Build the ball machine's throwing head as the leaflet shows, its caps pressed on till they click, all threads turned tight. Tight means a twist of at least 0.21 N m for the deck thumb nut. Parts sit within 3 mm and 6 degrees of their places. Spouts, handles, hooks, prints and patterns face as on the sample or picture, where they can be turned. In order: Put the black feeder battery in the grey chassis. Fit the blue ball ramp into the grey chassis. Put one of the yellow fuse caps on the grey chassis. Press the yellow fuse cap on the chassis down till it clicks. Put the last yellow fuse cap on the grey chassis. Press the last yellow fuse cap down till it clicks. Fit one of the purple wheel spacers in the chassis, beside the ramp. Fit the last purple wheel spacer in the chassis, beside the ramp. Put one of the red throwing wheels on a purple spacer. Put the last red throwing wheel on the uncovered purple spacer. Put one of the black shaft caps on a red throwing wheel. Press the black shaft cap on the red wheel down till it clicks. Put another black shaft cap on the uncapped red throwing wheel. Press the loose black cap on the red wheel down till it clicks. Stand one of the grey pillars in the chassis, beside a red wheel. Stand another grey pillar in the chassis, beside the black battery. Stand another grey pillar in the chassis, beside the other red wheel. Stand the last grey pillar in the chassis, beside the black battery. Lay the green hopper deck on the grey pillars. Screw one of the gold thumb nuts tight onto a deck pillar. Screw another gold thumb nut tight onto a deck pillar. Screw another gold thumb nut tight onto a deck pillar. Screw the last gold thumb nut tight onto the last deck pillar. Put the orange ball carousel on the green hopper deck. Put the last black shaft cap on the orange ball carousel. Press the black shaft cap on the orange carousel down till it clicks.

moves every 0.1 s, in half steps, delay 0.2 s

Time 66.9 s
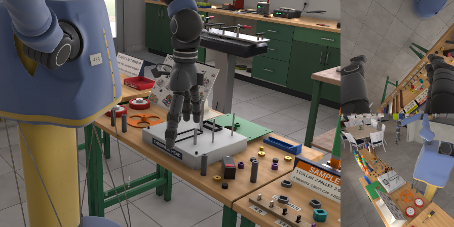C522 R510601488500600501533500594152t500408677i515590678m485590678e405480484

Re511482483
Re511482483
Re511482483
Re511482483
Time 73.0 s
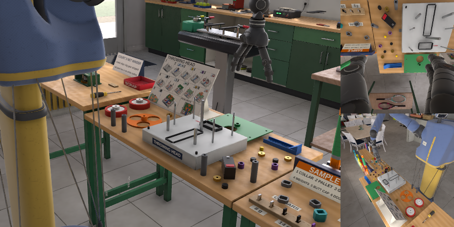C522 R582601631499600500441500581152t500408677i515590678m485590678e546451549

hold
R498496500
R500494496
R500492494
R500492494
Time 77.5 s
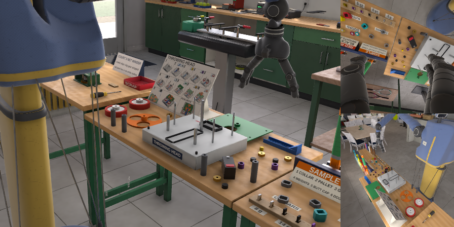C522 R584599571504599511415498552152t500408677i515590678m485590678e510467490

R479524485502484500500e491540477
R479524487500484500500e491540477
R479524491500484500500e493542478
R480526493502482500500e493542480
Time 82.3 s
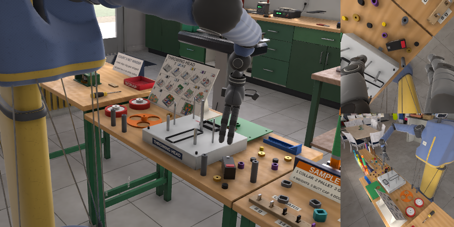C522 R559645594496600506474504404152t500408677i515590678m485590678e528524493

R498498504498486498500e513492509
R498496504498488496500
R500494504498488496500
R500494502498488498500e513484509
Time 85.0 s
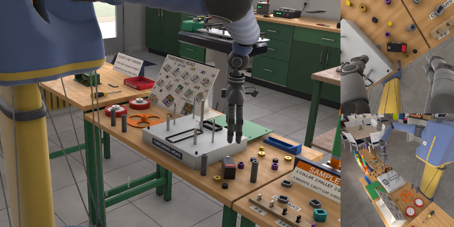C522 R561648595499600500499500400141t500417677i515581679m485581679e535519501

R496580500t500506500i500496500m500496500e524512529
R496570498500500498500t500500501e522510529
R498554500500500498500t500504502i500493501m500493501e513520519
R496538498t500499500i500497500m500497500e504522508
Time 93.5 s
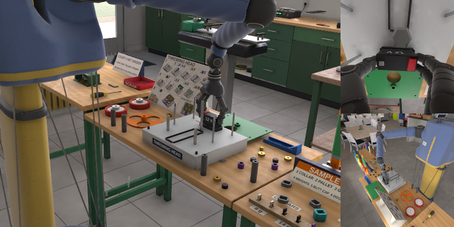C522 R551667677500600500435500576091t500442677i515555678m485555678e570534581

R498504502
R498502500
R496502500
R496500500
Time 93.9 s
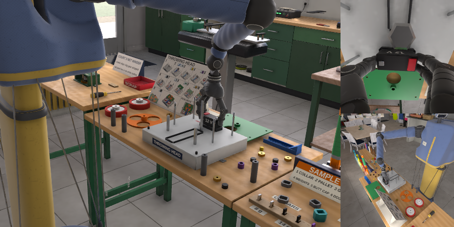C522 R551669677500600500435500576091t500442677i515555678m485555678e570535582

hold
hold
R498494500
hold
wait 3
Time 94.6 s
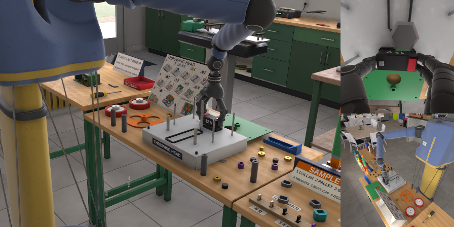C522 R551669677500600500435500576091t500442677i515555678m485555678e570535582

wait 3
R496498500t500518499i500485499m500485500
R496500502t500505500i500496500m500496500
Rt500499500i500501500m500501500
R496496500t500498500i500503500m500502500
R498478500t500498500i500504500m500504500
R500460502t500497500i500504500m500504500
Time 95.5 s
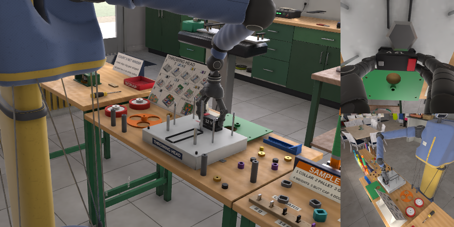C522 R551669677500600500435500576096t500439677i515557678m485557678e570536582

R514450507500508500500
R527454512498514500500t500499500m500502500
R523472509498512500500
R508488506i500501500
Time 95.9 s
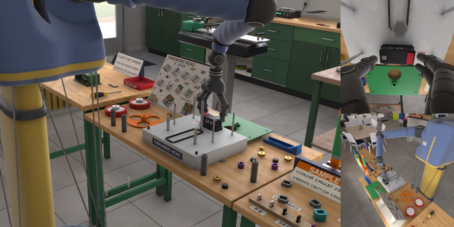C522 R554661678500600500439500579101t500437677i515560678m485560678e570531581

hold
hold
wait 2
R512496507500506500500t500509500i500492500m500491500
R531496514500514500500t500513500i500489500m500488500
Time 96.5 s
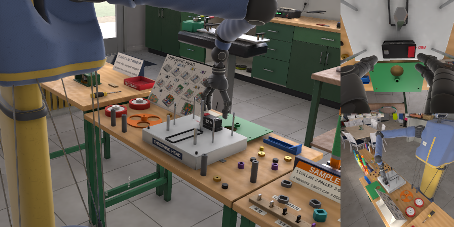C522 R555660679500600499440500580101t500437677i515561678m485561678e570531581

R539496516500518498500i500488500m500488500e501500512
R541498516500520498500i500490500m500495500e501500514
R555500521500526498500t500503500i500495500m500495500e501502516
R571506524500532500500t500504500i500496500m500496500e501506518
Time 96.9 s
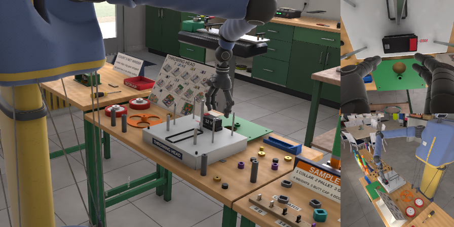C522 R562660681500600499449501586078t500449677i515550678m485549678e570531584

R577508522500536500500t500501500i500499500m500499500
R579510517500538498500t500507499i500494499m500495499
R577510512502538498500t500502500i500499500m500498500
R574512506502538498500t500506500i500495500m500495500
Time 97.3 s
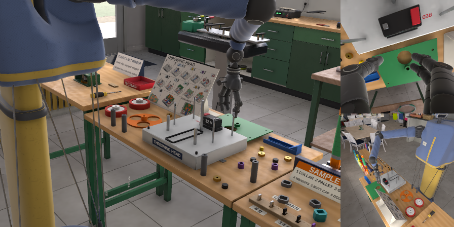C522 R577662686499600499470501595072t500452677i515546678m485546678e570532588

R572514498500538498500t500499500i500501500m500501500
R570512494500536498500m500501500
R569512488500536498500e496512506
R567512480500538498500e496512502
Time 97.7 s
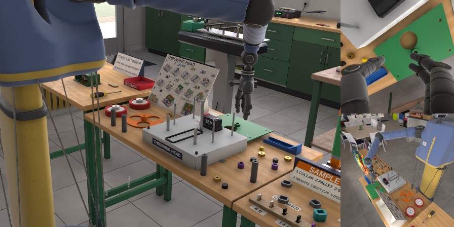C522 R595665686499600499501501600066t500455676i515543678m485544678e570536590

R564512470500538498500i500501500e498512500
R564514464500536498500
R564512458502536496500
R561512452502538498500
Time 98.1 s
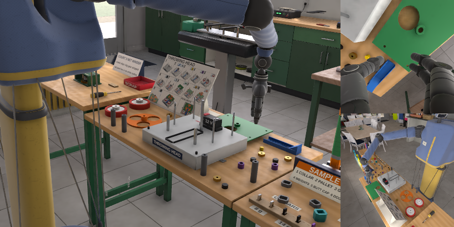C522 R607668682499600499524501597067t500454676i515544678m485544678e570538590

R559512447500538498500
R559514441500536498500
R559514439500536498500
R554516437500536498500e498516492
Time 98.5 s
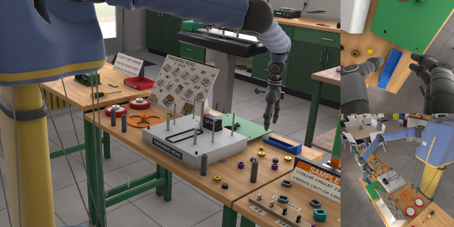C522 R621672672500600500550501587068t500454676i515544678m485544678e569541586

R547518443500532498500
R539516452500526498500
R522518471500516498500
R509520485500508498500
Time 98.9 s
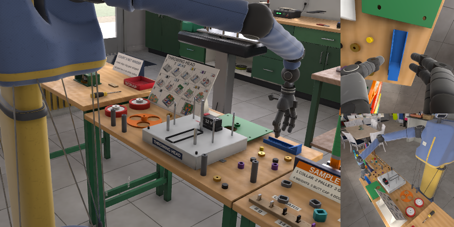C522 R632676659500600500569500572068t500454676i515544678m485544678e568544583

hold
R498500500
hold
hold
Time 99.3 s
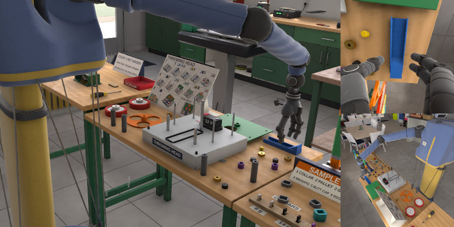C522 R635680656500600500573500568068t500454676i515544678m485544678e568546583

hold
hold
R498508498t500505500i500495500m500495500
R500518496
R500528496i500495500
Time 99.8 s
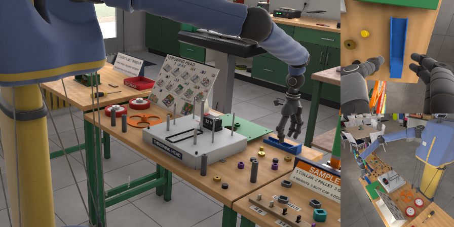C522 R635681656500600500573500568064t500456676i515542678m485542678e568546583

R498530498t500500501i500500501m500500501
R496528500500500500500t500507499i500495499m500495499
R496522500t500503500i500497500m500497500
R496512500t500507499i500493499m500494499
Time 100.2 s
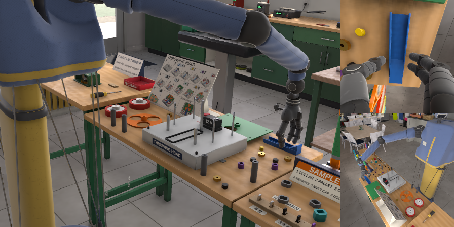C522 R635687656500600500573500568058t500459677i515540678m485540678e567550586

R498504498t500500501i500500501m500500501
R498498500500500500500t500499500i500501500
hold
hold
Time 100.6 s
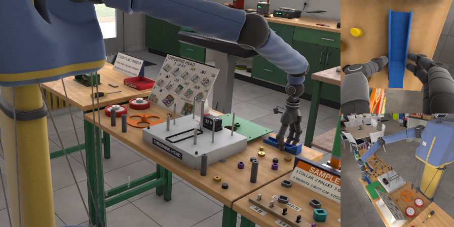C522 R635689656500600500573500568051t500463676i515536678m485537678e567552587

Rt500499500
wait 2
R496496498
hold
R496496498
hold
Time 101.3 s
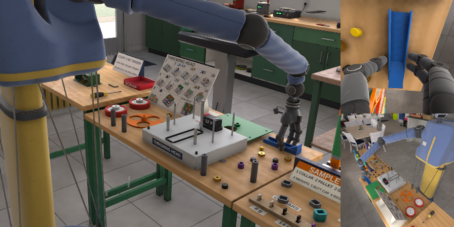C522 R635689656500600500573500568053t500462676i515537678m485537678e567552586

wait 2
Rt500504500i500495500m500494499
hold
Rt500504500
Rt500504500i500496500m500495500
Rt500504500i500496500
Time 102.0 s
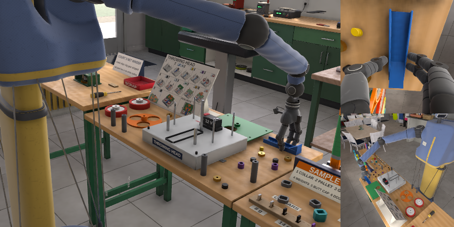C522 R635689655500600500573500568046t500465676i515533678m485533678e567552586

Rt500510498i500493499m500493499
Rt500521493i500485495m500485495
Rt500526490i500480493m500480493
Rt500522492i500482495m500482495
Rt500522493
Rt500521493
Ri500483495m500483495
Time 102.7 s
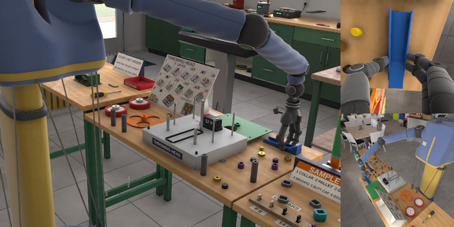C522 R635690655500600500573500568040t500468676i515531678m485531678e567552586

Rt500520494i500484496
Rt500519494m500484496
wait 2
R494474500t500518495i500485496
R488452501500496500500m500485496e506474492
R468426506500488500500
R447414515500480500500
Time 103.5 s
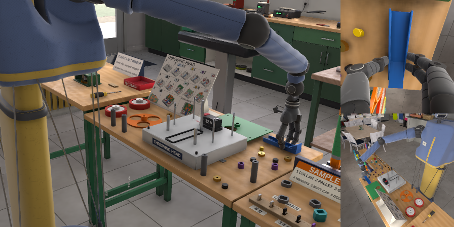C522 R634684655500600500572500570040t500468676i515531678m485531678e567549584

R427412518500474500500
R417418521500470502500
R411424523500466502500e502460472
R407426523500464502500t500517495i500486496m500486496
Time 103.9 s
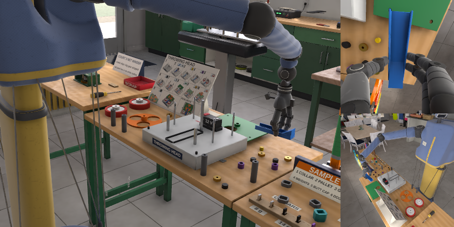C522 R619667659501600500557499582040t500468676i515531678m485531678e568539573

R405428520498464502500
R405430516498464502500
R403430516498462502500
R403428512500462504500
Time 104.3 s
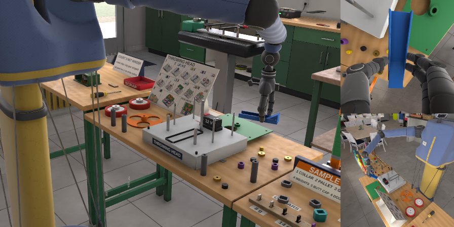C522 R602654662501600500537500593040t500468676i515531678m485531678e568531566

R402428510500462504500e499466482
R404428506498462502500
R404428502498462502500
R404430500498464502500
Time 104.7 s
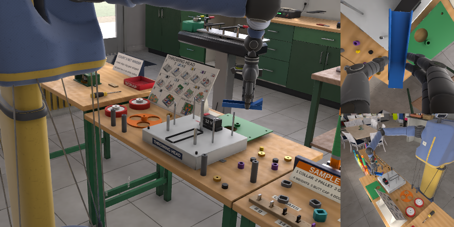C522 R580638664501600500507500600040t500468676i515531678m485531678e567524561

R404430496500464502500
R403430492500464502500e497470482
R403428488498462504500e497466486
R403428486498462504500e495470488
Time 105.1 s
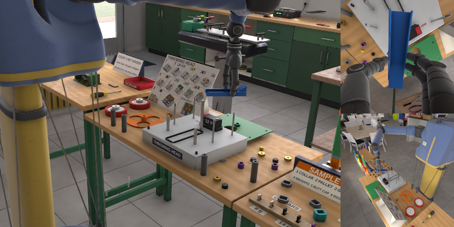C522 R564626663501600501484499599040t500468676i515531678m485531678e566518557

R405432483498462502500e497470488
R405438481498464502500e496458494
R405464481498464502500e498440500
R407506477498464502500e497440510
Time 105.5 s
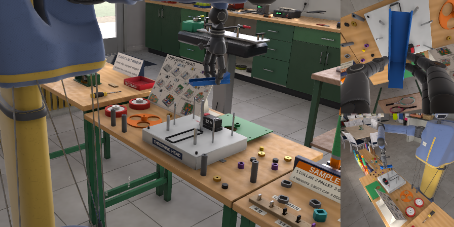C522 R545612659501600501458500591040t500468676i515531678m485531678e565509555

R425546482500470502500e501466512
R441582485498478502500e507520518
R459602488498484502500e509556516
R471610490500488502500e506566508
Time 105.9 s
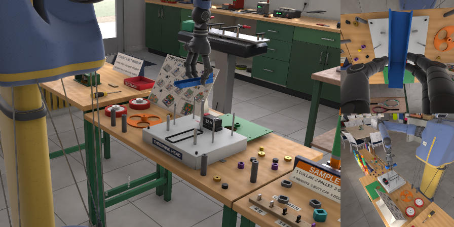C522 R529620655501600500440500580040t500468676i515531678m485531678e566503560

R480610493e504566506
R482612495502496500500
R486610497
R492606498500498498500e501568510
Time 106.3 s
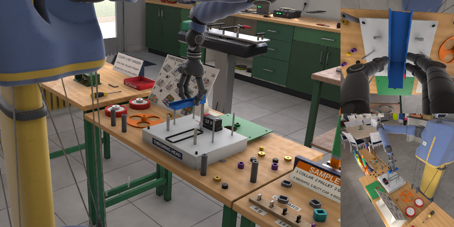C522 R524644653500600500435500576040t500468676i515531678m485531678e568517564

R496598498500498498500e498560508
R496582500e496552504
R496556500e498534494
R496534500502500500500
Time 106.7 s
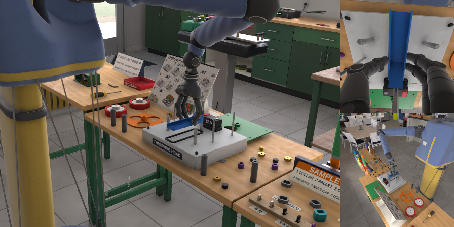C522 R524667653500600499434501575040t500468676i515531678m485531678e568530568

R498514500
hold
hold
hold
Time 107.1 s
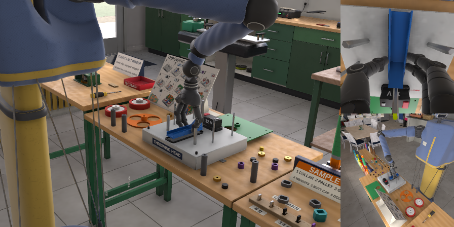C522 R524670653500600500434500575040t500468676i515531678m485531678e568533568

R498498502
R498500502500498500500
R496504502
R496506502
R496508500
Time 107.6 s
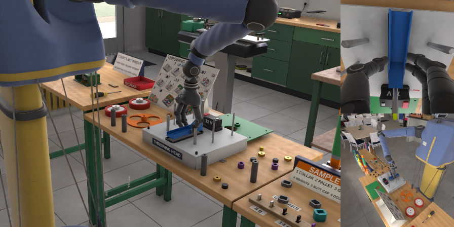C522 R524671653500600500433500575040t500468676i515531678m485531678e568534569

R498508500
R498506500
R498506500
R498506500
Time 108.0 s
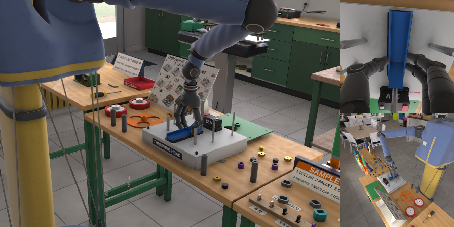C522 R523673653500600500433500575040t500468676i515531678m485531678e568535569

hold
hold
R498498500t500513497i500490498m500489498
R496496500t500504499i500496499m500496499
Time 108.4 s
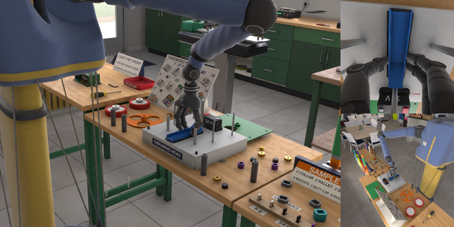C522 R523674653500600500433500575040t500468676i515531678m485530678e568536569

Rt500499500i500501500m500501500
R496494502t500498500i500502500m500502500
R498476500t500497500i500503500m500503500
R498452500t500497500i500504500m500504500
R498424500e501454486
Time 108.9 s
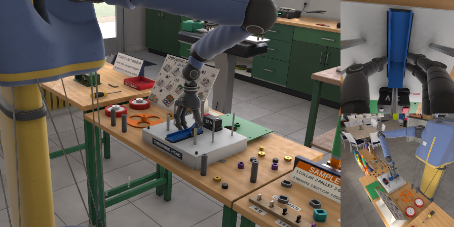C522 R523673653500600500433500575045t500465676i515533678m485532678e568535569

R498410502m500503500e503442484
R500436502t500499500e499464488
Ri500501500e500488492
R498496500t500499500
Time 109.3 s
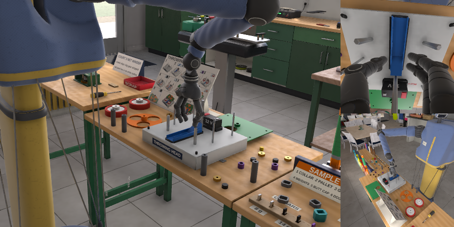C522 R524658653500600501433500575051t500463676i515536678m485536678e568526566

hold
hold
hold
R500476500t500505500i500495500m500495500
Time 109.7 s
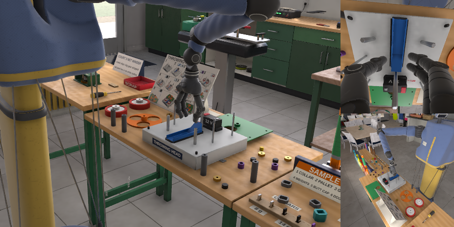C522 R524657653500600500433500575052t500462676i515537678m485537678e568525566

R506454502
R508442502t500505500i500495500m500495500
R510440499t500505500i500495500m500495500
R526426501t500503500i500498500m500498500e492454472
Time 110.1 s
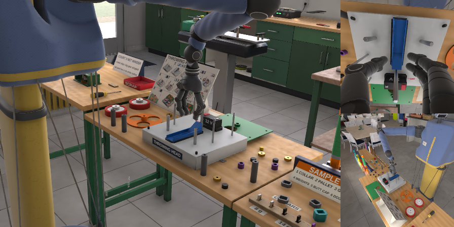C522 R525652653500600500433500575044t500466676i515533678m485533678e568521564

R546414499t500511497i500491498m500491498e490446463
R572424500t500503500i500498500m500497500e487452451
R590450497t500509497i500493498m500492498
R604482498t500496502i500502501m500502501
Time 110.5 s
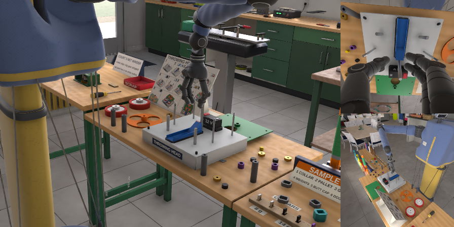C522 R532636653500600500433500575031t500474675i515527677m485527677e566511557

R606506498m500503501
R606520496500500498500e495506482
R606524496e496506492
R606524498t500499500e500506496
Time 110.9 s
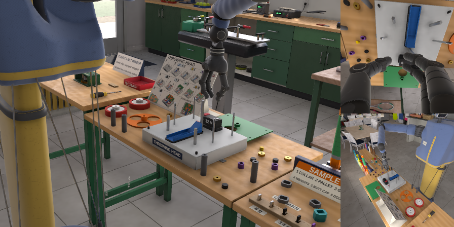C522 R554634652499600500433499575032t500472677i515527678m485527678e564510552

R604524496
R606526496
R602538496
R596546496500500496500
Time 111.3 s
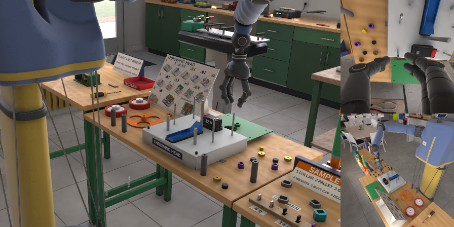C522 R577640652499600500433499575035t500471677i515527678m485528678e565512553

R588560497e512526531
R570578498
R558588499
R540596498
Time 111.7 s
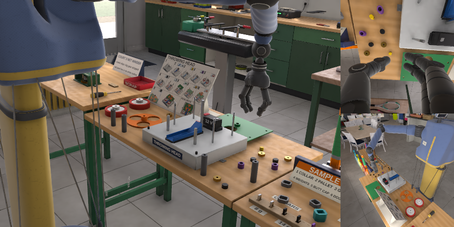C522 R597651651499600500433500575035t500470677i515527678m485528678e567518560

R526602499e506556540
R512594499e504550536
R504578500e502544528
R498556500
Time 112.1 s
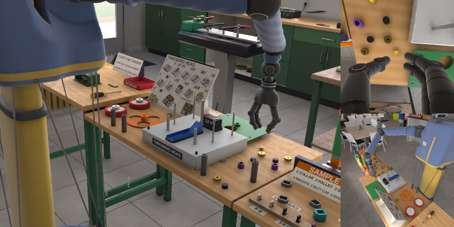C522 R606672650499600500433500575035t500470677i515527678m485528678e568528567

R494534500
R494516500
hold
hold
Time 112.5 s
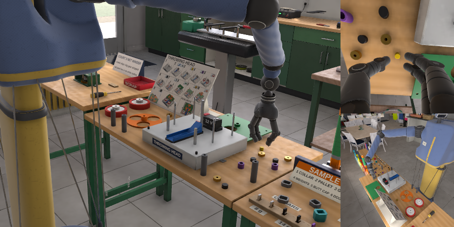C522 R606683650500600500433500575035t500470677i515527678m485528678e568532570

hold
R500510498t500505500i500495500m500495500
R502522496
R500530496t500505500m500495500
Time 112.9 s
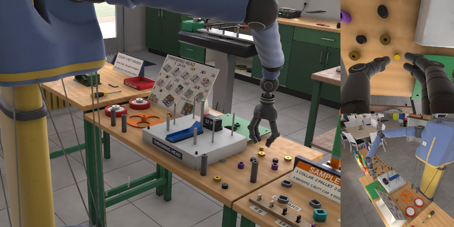C522 R607684651501600500433500575033t500471677i515527678m485527678e568533570

R498526498t500505500i500495500m500495500
R498516500t500505500i500495500m500495500
Rt500505500m500495500
R496498502t500505500i500495500m500495500
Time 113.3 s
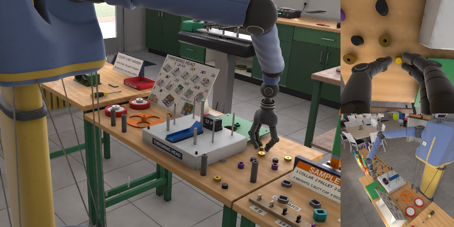C522 R607690650500600500433500575020t500478677i515520678m485521678e568537571

Rt500505500i500495500m500495500
Rt500505500i500495500m500495500
Rt500501500i500499500m500499500
Rt500509496i500494497m500493497
